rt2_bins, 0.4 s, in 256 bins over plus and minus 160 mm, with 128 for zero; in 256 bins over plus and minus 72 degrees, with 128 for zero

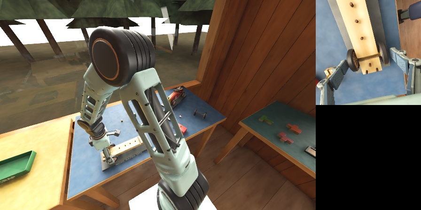R 380 216 67, 1 1 -100, -100 -1 -1, 112. Base. Camera -4 97 676, 68 -34 -65, -45 -89 0

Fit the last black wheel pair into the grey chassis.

0 129 98 163 128 128 115 37 128 128 128
